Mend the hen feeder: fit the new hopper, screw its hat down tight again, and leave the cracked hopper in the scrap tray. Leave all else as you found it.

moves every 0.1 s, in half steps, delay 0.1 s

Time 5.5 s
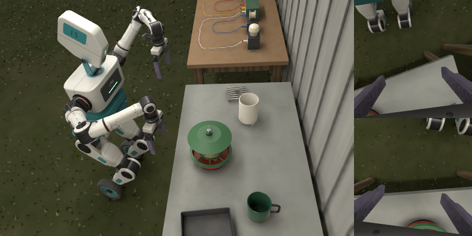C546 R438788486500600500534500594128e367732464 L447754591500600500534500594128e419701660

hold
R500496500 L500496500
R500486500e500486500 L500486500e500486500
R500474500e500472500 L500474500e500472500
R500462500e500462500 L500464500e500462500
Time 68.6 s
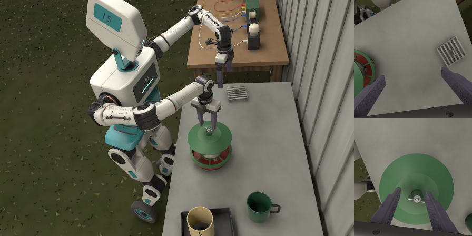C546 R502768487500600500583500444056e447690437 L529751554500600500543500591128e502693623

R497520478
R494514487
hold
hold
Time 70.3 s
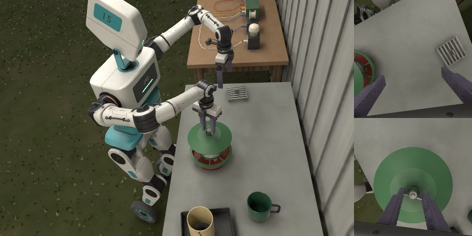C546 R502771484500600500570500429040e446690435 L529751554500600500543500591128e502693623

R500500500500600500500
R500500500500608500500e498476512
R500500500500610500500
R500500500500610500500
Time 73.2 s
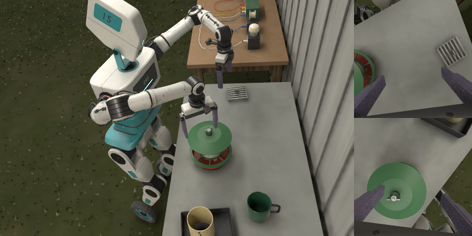C546 R489750461501600500405501469128e424670429 L529751554500600500543500591128e502693623

R459486427
R469500447
R484512470
R494512487
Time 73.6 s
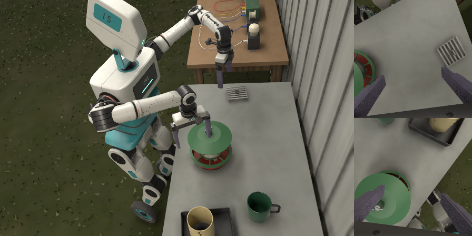C546 R484750452501600500405501469128e415672422 L529751554500600500543500591128e502693623

R498506496
hold
hold
hold
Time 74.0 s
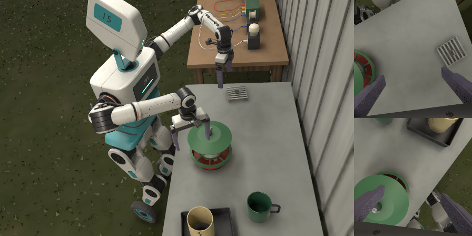C546 R483751451500600500405500469128e415672421 L529751554500600500543500591128e502693623

hold
hold
hold
hold
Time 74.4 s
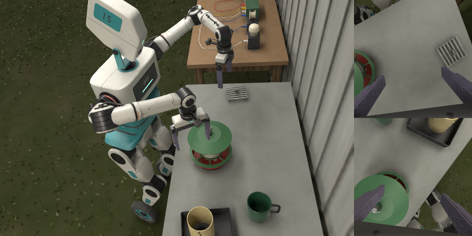C546 R483751451500600500405500469128e415672421 L529751554500600500543500591128e502693623

hold
hold
hold
hold
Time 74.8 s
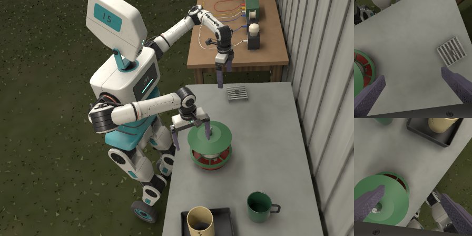C546 R483751451500600500405500469128e415672421 L529751554500600500543500591128e502693623

done
